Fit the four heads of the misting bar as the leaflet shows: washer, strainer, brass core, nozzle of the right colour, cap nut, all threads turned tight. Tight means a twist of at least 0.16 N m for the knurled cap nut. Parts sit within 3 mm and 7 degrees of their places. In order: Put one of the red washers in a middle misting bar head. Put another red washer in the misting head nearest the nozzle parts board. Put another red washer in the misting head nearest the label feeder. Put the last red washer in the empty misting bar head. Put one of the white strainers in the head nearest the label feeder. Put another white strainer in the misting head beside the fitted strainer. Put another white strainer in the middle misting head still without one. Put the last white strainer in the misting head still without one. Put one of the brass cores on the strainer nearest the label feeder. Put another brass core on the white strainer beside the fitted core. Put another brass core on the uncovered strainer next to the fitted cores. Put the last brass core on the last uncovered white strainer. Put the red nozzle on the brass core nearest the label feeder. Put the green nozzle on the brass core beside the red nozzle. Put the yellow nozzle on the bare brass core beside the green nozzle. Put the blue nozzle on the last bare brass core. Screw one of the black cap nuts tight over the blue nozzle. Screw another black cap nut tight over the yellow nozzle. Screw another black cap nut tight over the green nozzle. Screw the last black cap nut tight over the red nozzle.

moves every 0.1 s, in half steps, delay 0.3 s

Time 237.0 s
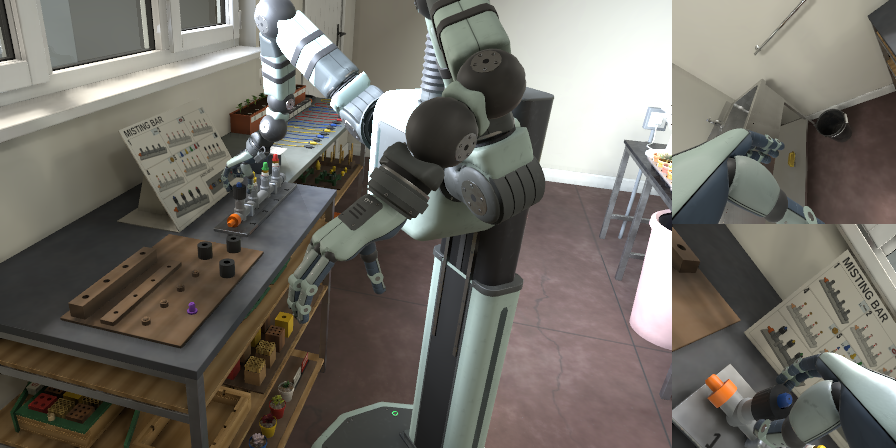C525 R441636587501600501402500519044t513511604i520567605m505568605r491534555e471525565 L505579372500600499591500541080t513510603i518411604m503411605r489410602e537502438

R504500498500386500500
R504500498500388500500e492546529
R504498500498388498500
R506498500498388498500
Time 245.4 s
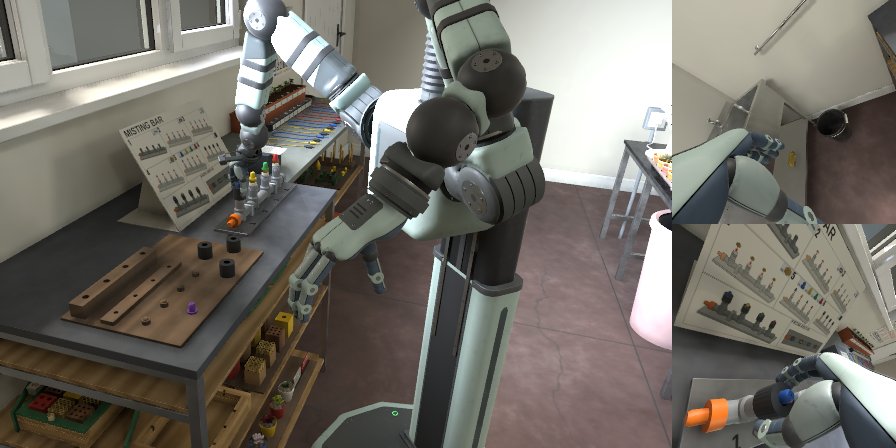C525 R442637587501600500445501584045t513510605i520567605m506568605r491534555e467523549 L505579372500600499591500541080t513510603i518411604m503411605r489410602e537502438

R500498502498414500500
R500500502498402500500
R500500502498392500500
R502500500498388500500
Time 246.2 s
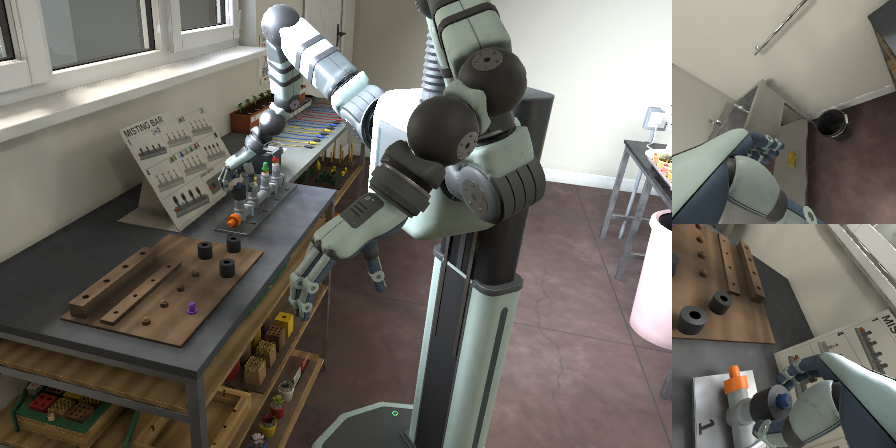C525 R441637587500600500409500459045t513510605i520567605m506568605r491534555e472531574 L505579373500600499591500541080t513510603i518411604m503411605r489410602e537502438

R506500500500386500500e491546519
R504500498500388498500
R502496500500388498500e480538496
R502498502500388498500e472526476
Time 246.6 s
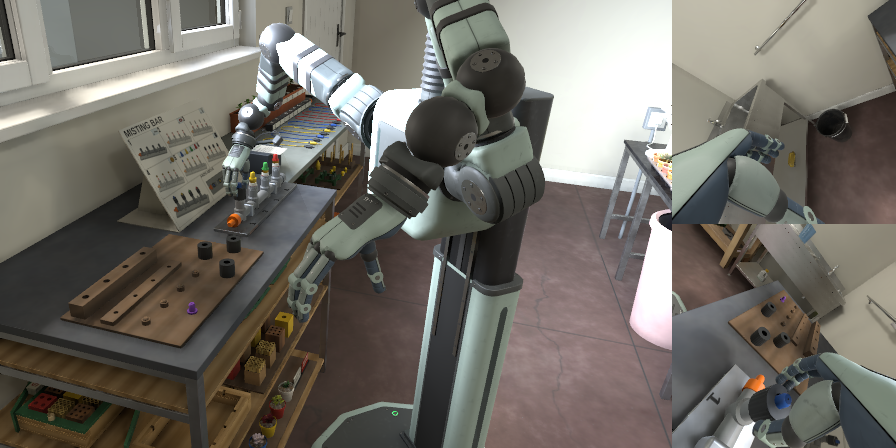C525 R441637587500600500473500404045t513510605i520567605m506568605r491534555e470542580 L505579372500600499591500541080t513510603i518411604m503411605r489410602e537502438

R502496500500388500500
R504496498500388500500e443508410
R504496498500396498500e443504386
R504496498500416500500
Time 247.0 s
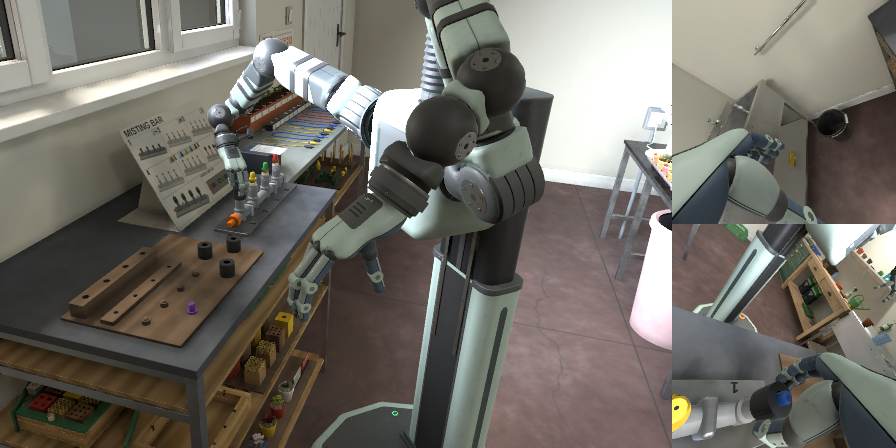C525 R441637587500600500556500417045t513510605i520567605m506568605r491534555e466550579 L505579372500600499591500541080t513510603i518411604m503411605r489410602e537502438

R502496498498442500500
R502498500498472500500
R504498502500492500500
hold
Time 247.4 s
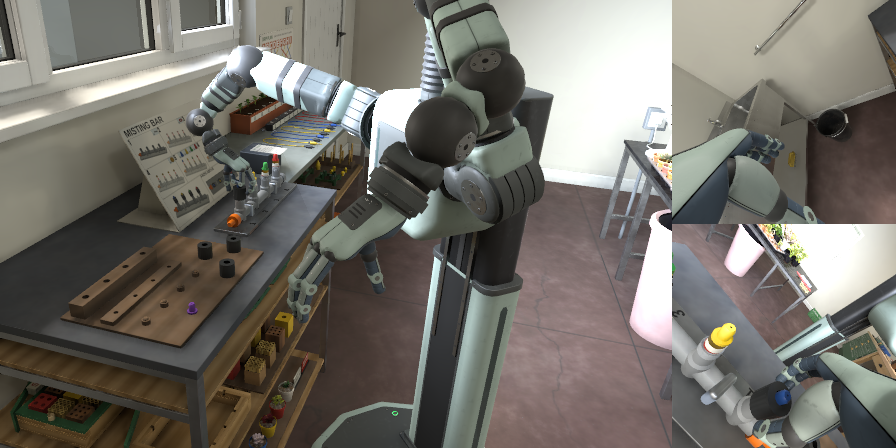C525 R441637587500600501598500480045t513510605i520567605m506568605r491534555e454552556 L505579372500600499591500541080t513510603i518411604m503411605r489410602e537502438

hold
R502498498500502500500t500503500i500497500m500497500
R502498498500504500500t500506500i500494500m500493500
R504500500500510502500t500509500i500491500m500490500
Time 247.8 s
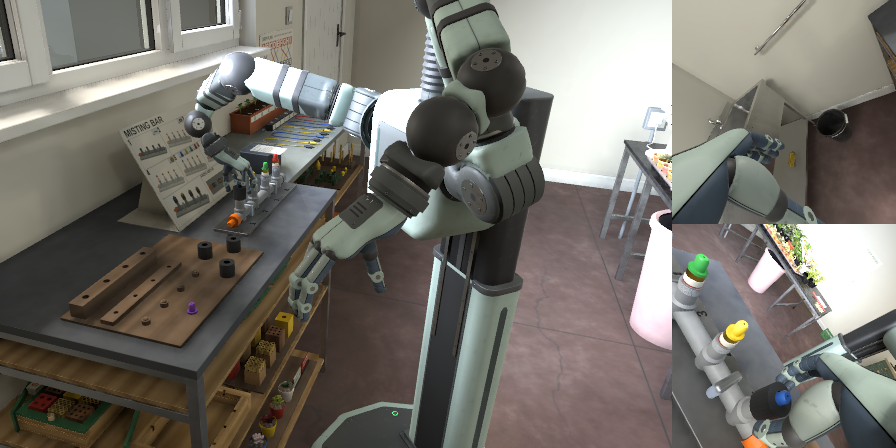C525 R441637587500600500600500493045t513510605i520567605m506568605r491534555e452554550 L505579373500600499591500541080t513510603i518411604m503411605r489410602e537502439

R504500500500514502500t500510500i500495500m500494500
R502498500500526500500t500504500i500499500m500494500
R502498500500538500500t500502499i500497499m500497499
R504500500500558500500t501511497i499492498m499493497r500500499
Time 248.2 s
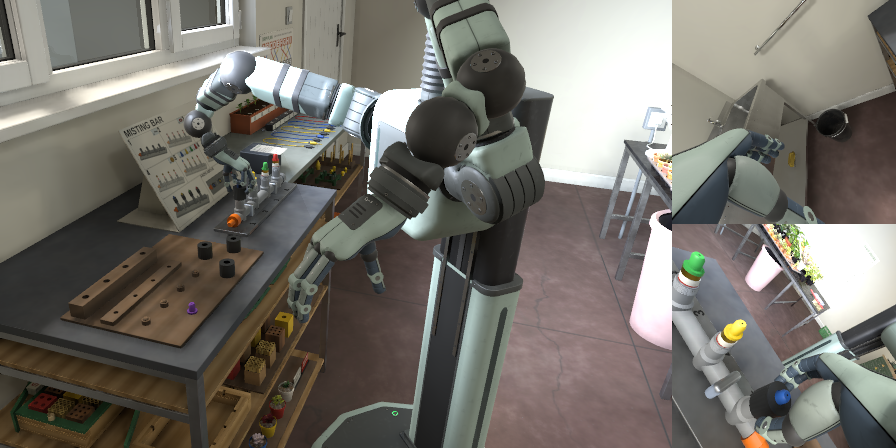C525 R441637587500600500599500489034t513515605i520562606m506562606r491534555e453553552 L505579372500600499591500541080t513510603i518411604m503411605r489410602e537502438

R502500498502576500500t503520494i499488497m499489495r500500498
R502500498502592502500t503522493i498488497m499489495
R504500498500602502500t503522493m500489496r500500498
R504500498500608500500r500500498e564470567
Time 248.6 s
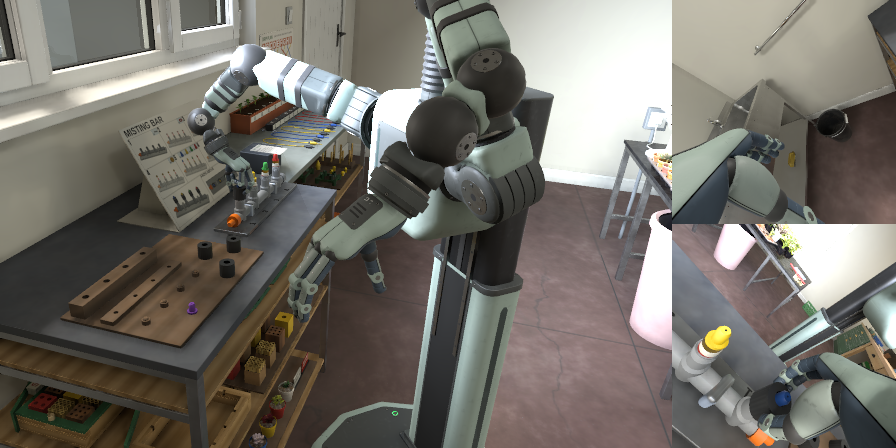C525 R442637587500600500591500460029t512518604i520560605m506559605r491534555e458550565 L505579372500600499591500541080t513510603i518411604m503411605r489410602e537502438

R504500496500608500500r500500498
R504500496500608500500r500500498
R502500496502608500500
R504500498502610502500t505523493m499491497r500501498e515460489
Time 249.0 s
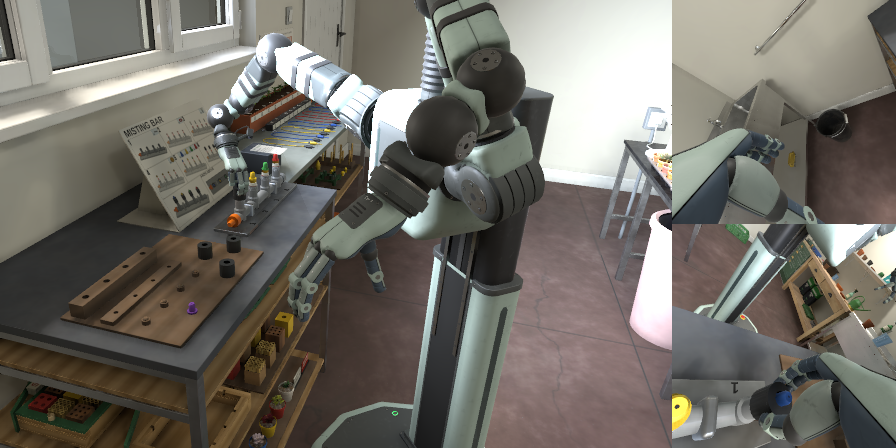C525 R441637587500600500538500408027t512519604i520559605m505558604r491534552e470545582 L505579373500600499591500541080t513510603i518411604m503411605r489410602e537502438

R504498498502608502500e496464470
R502498498500608500500e489466463
R502498498500610502500r500501498
R502498498502610502500e482468449
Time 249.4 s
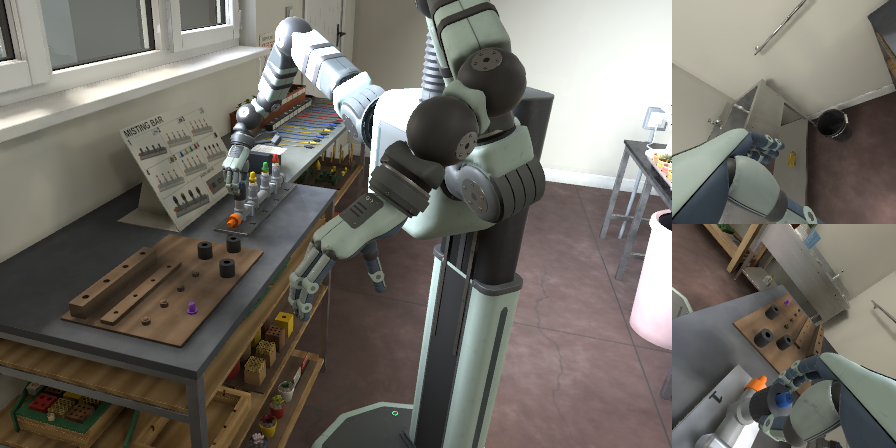C525 R441637587500600500457500410027t511518604i519558605m505557604r491534550e479536585 L505579373500600499591500541080t513510603i518411604m503411605r489410602e537502438

R504498498502608500500
R502498496502598500500t506524493r500501499
R502498496502588500500
R502498496502584500500e472482422
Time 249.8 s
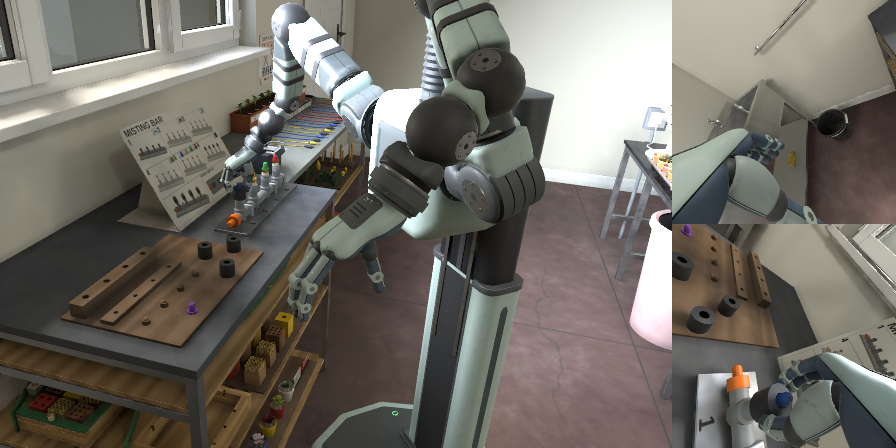C525 R441637587500600500404500472027t511518604i519558605m505557604r491536548e477529577 L505579373500600499591500541080t513510603i518411604m503411605r489410602e537502438

R502500494502582500500e481484433
R502500494502580500500e486492451
R502498494500582500500e475504442
R500498496502582500500
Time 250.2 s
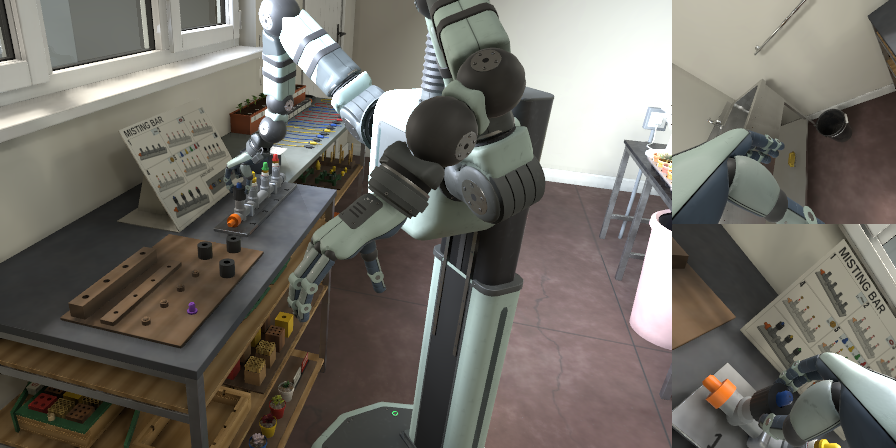C525 R442637588501600500409501541027t512518604i519558605m505558605r491537547e472523562 L505579372500600499591500541080t513510603i518411604m503411605r489410602e537502438

R500498496502586500500
R498498496502596500500
R498500496502604500500
R498500498502608500500
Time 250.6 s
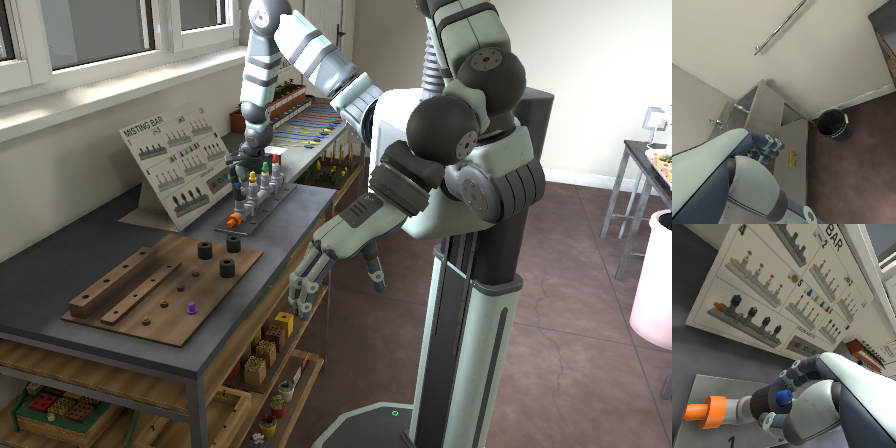C525 R442637588500600499450501586027t512519604i519559605m505558605r491537547e467523550 L505578373500600499591500541080t513510603i518411604m503411605r489410602e537502438

R498500498502610500500
R498498498500610498500
R498500498500610500500
R498500500502608500500
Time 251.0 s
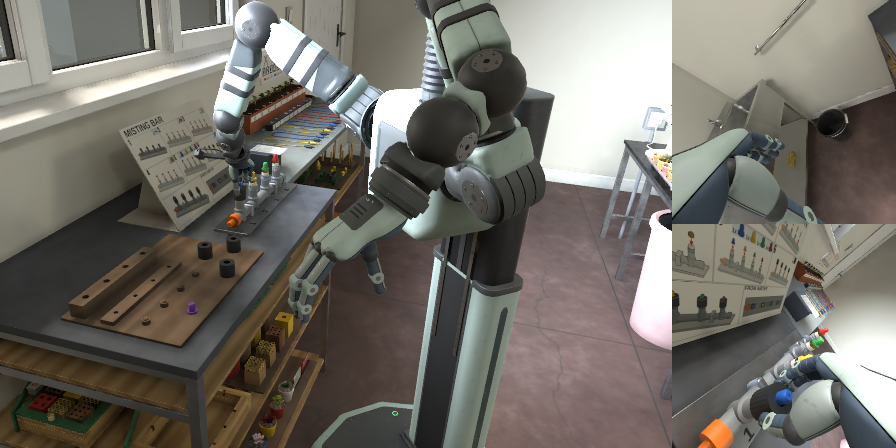C525 R442637587499600500525500597027t512519604i519560605m505558605r491537547e462528544 L505579372500600499591500541080t513510603i518411604m503411605r489410602e537502438

R500498500500606500500
R502500500500596500500
R500500500500584500500
R502500498500572500500
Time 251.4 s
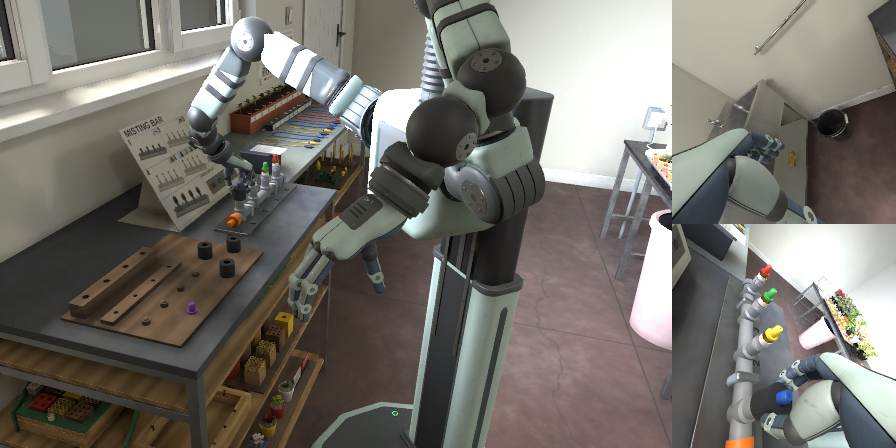C525 R442637587500600501589500546027t510520604i520559605m505559605r491537547e459537553 L505579372500600499591500541080t513510603i518411604m503411605r489410602e537502438

R502500498500562500500t512521494i498488497m499486495
R502498500500550500500t515521494m500488496
R502498502500538502500
R502500504500522502500t518520494
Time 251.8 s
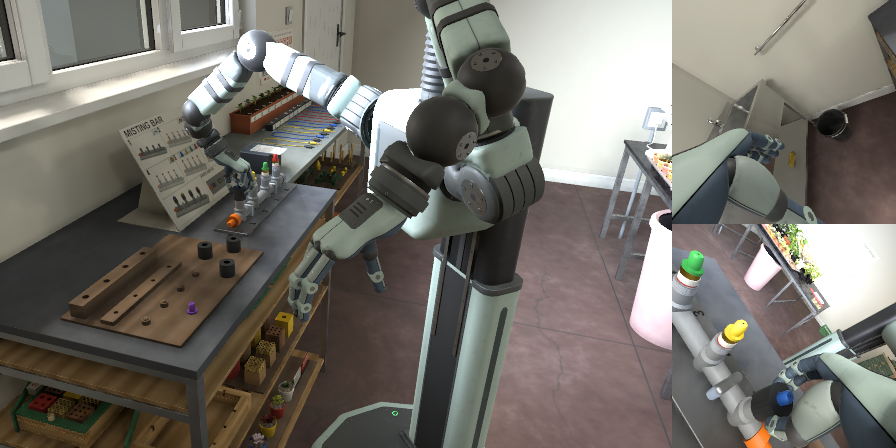C525 R442637587500600501598500483026t505521603i521559605m505559605r491537547e460544566 L505579373500600499591500541080t513510603i518411604m503411605r489410602e537502438

Rt518520494i497487497
hold
hold
R502500506502498500500t512514497i498491498m500494498
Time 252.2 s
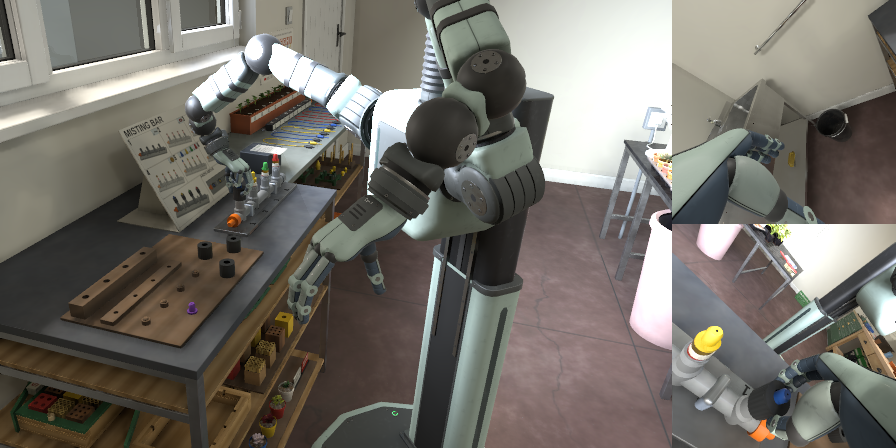C525 R441637586500600500590500456023t505522603i521559605m505557605r491537547e463546573 L505579372500600499591500541080t513510603i518411604m503411605r489410602e537502438

R504500506500496500500t503504499i499497499m500498499
R504500506t499500500i500500499m500501500
Rt500499500i500501500
Ri500501500
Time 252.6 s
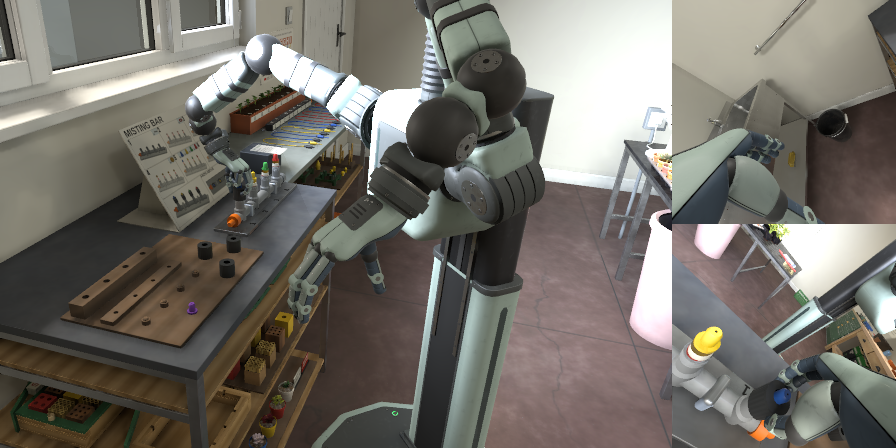C525 R441637586500600500590500456024t507521603i521560605m505557605r491537547e463546573 L505579372500600499591500541080t513510603i518411604m503411605r489410602e537502438

Rt501499500i500501500m500501500
Rt501497500i500503500m500503500
Rt504492500i500507500m501507500r500499503
Rt506490500i499509500m501511499r500499504
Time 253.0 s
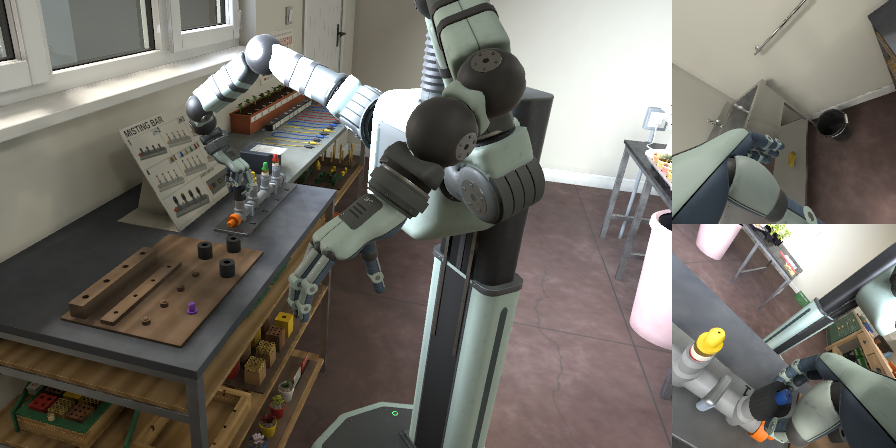C525 R441637587500600499590500456028t505519603i521561605m505559605r491537547e463546573 L505579372500600499591500541080t513510603i518411604m503411605r489410602e537502439

Rt505492501m500509500r500499504
Rt504496501i499502500m500504500r500499504
R502492498r500499504
R502480498t501497500i500503500m500502500
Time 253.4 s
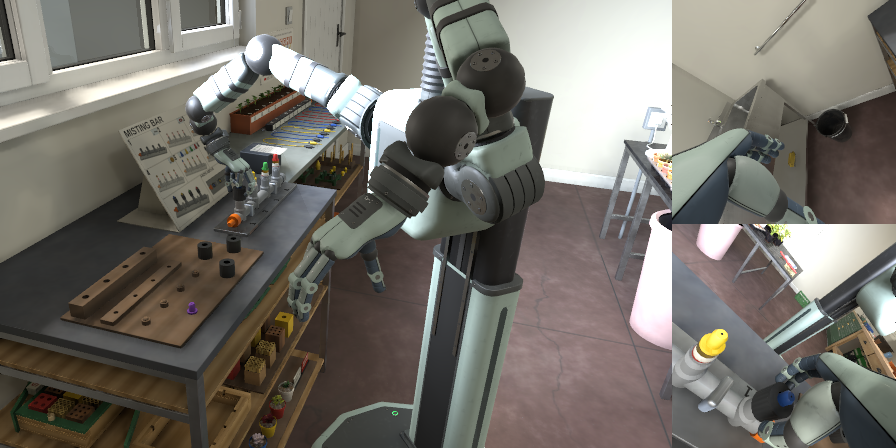C525 R442637587500600500590500457045t510511604i521569605m506568605r491536550e463547573 L505579373500600499591500541080t513510603i518411604m503411605r489410602e537502439

R502464498500496500500t501496500m500503500r500499502
R498440494500488500500
R491426489500470500500
R480424479500440500500r500500501
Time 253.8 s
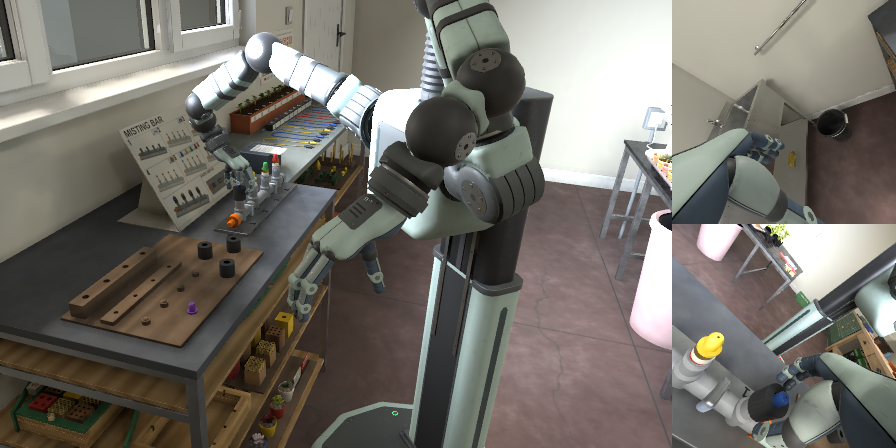C525 R441635587500600500590500457051t512508604i520571605m505571605r491535554e463545573 L505579372500600499591500541080t513510603i518411604m503411605r489410602e537502438

R472432472500414500500
R467444468500404500500
R467456468500404500500
R469464466500404500500
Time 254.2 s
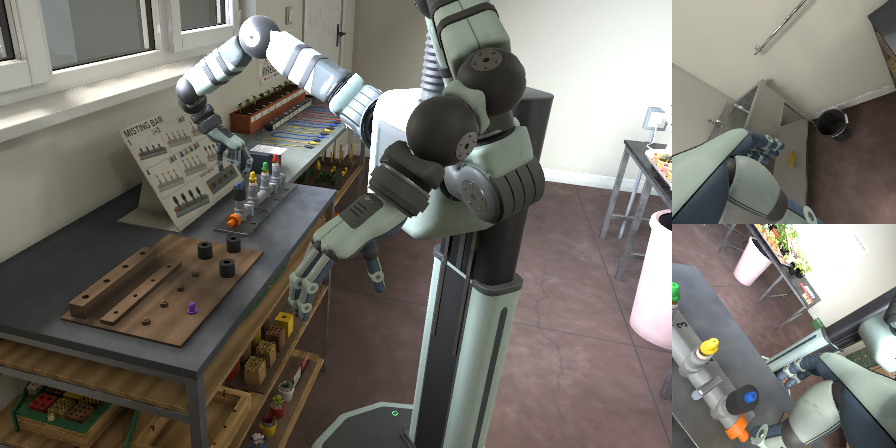C525 R438619584500600500599500490056t513505604i520573605m505573605r491534555e462535560 L505579372500600499591500541080t513510603i518411604m503411605r489410602e537502438

R473468462500404500500
R478476456500404500500
R482484447498404500500
R485492441498404500500
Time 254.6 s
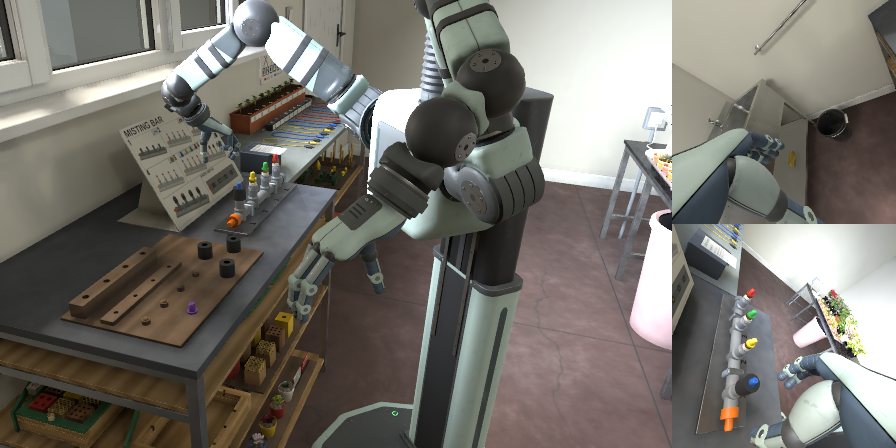C525 R430610577500600500580500560056t513505604i520573605m505573605r491534556e463526538 L505579372500600499591500541080t513510603i518411604m503411605r489410602e537502439

R487498435500402500500
R490506431500404502500
R496512426498404502500
R500518424498404500500
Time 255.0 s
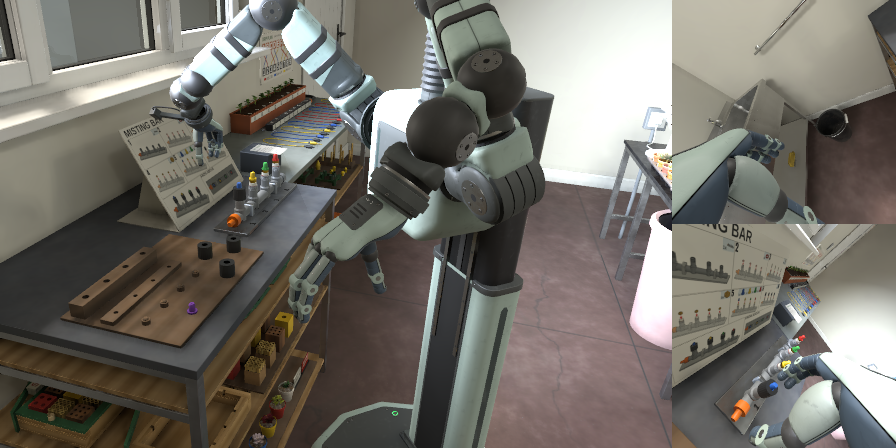C525 R426608565501600500517500598056t513505604i520573605m505573605r491534556e473516524 L505579372500600499591500541080t513510603i518411604m503411605r489410602e537502439

R504524425498404500500
R510528429498404500500
R517534432498402500500
R521538438498404500500
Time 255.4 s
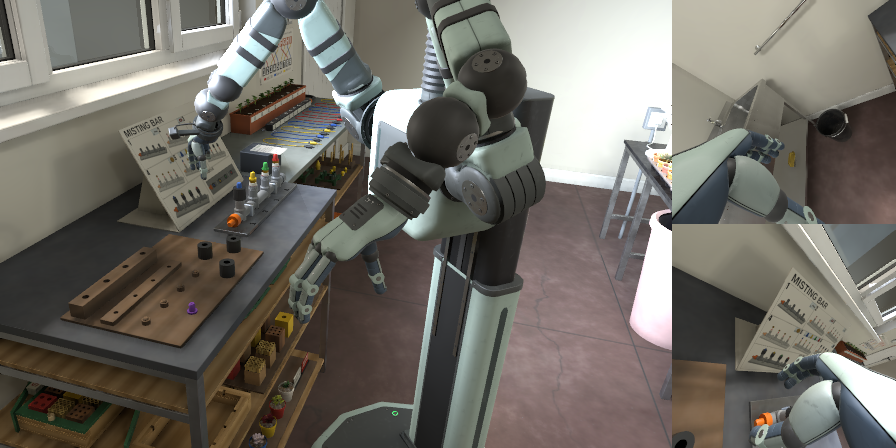C525 R425611548500600501446500584056t513505604i520573605m505573605r491534556e483510518 L505579372500600499591500541080t513510603i518411604m503411605r489410602e537502439

R528544446498406500500
R534548453498408500500e458516582
R539552459498412500500e451530584
R541554463498414500500e448546598
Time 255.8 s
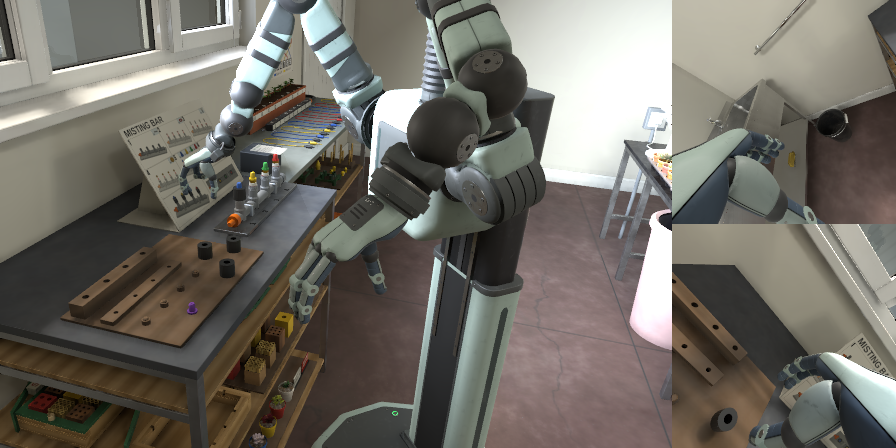C525 R429619533501600501403501525056t513505604i520573605m505573605r491534556e484508523 L505579372500600499591500541080t513510603i518411604m503411605r489410602e537502438

R543556466498414500500e448558604
R542556471498420500500
R538556475498430500500
R531552482498448500500
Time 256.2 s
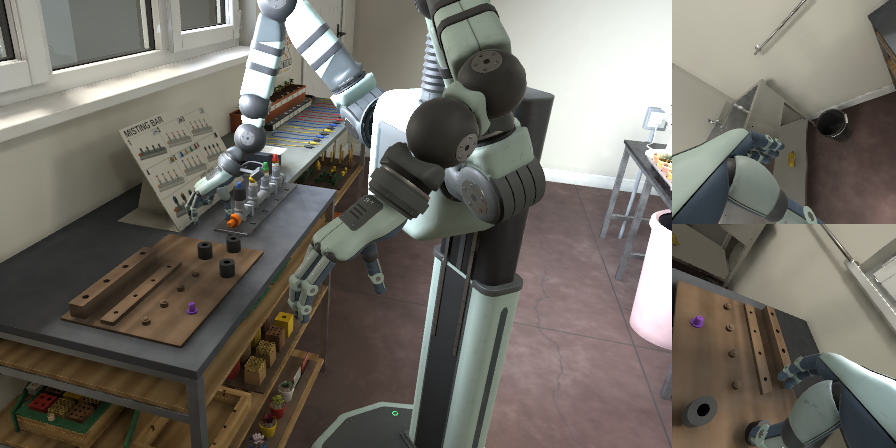C525 R438631523500600501409501459056t513505604i520573605m505573605r491534556e474514541 L505579372500600499591500541080t513510603i518411604m503411605r489410602e537502438

R519544488500468500500
R510534495500486500500
R506524500500496500500
hold
